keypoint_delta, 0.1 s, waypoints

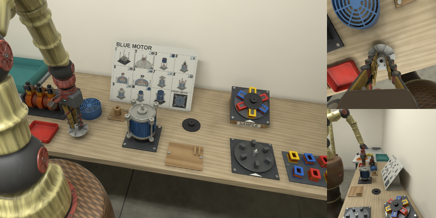R -339 746 733, 0 100 1, 89 1 -45, 21. Base. Camera 1614, 3 66 75, 100 -4 0

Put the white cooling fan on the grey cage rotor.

R500426500508500490493499505 B500499500
